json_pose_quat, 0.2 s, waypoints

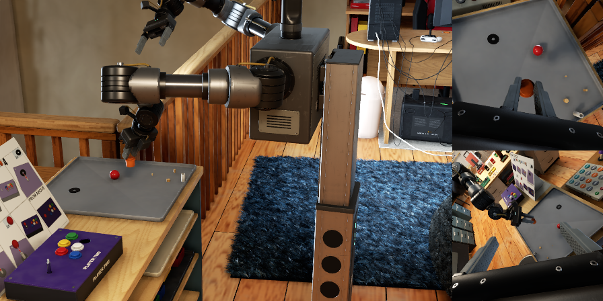R 570 -179 1298, 8 82 -57, 87 -33 -36, 110. L 549 86 1003, 49 -30 -82, -52 -85 0, 23. Camera -294 1952 1784, 25 -90 -36, -96 -27 0
{"right": {"position": [0.570, -0.179, 1.298], "rotation": [0.381, -0.772, -0.433, -0.267], "gripper": 0.110}, "left": {"position": [0.549, 0.086, 1.003], "rotation": [0.081, 0.917, -0.258, 0.292], "gripper": 0.023}}

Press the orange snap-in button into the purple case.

{"right": {"position": [0.569, -0.179, 1.298]}, "left": {"position": [0.550, 0.149, 1.003], "rotation": [0.064, 0.931, -0.202, 0.297], "gripper": 0.000}}
